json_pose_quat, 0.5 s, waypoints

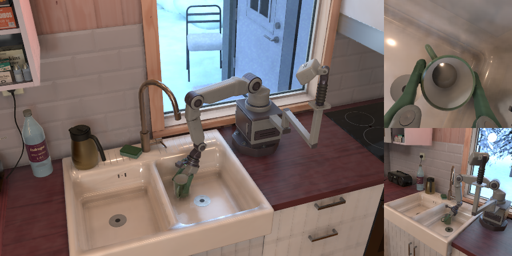R 422 85 63, 49 10 -87, 19 -98 0, 90. Camera 798 1517 1303, -25 -81 -53, -95 30 -2
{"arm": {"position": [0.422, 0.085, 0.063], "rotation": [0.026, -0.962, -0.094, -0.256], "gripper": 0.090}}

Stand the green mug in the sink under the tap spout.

{"arm": {"position": [0.422, 0.083, 0.056], "rotation": [0.027, -0.962, -0.094, -0.255], "gripper": 0.100}}
